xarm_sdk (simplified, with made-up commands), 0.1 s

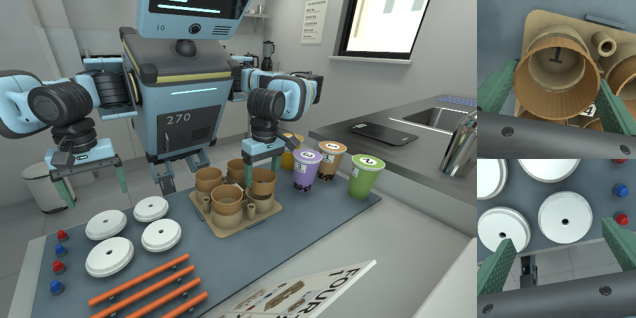R 379 -356 139, 0 0 -100, -5 -100 0, 94. L 509 28 110, 1 0 -100, -5 -100 0, 81. Base. Camera 883 -322 446, -71 51 -48, 58 82 1
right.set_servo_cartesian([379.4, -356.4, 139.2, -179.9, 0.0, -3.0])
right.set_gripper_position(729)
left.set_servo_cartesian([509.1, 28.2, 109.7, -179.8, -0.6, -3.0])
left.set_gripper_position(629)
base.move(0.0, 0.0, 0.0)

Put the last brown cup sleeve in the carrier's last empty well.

right.set_servo_cartesian([379.4, -356.0, 139.3, -179.9, 0.0, -3.0])
left.set_servo_cartesian([508.5, 27.4, 106.7, -179.8, -0.6, -3.0])
left.set_gripper_position(583)
base.move(-0.2, -0.2, 0.0)
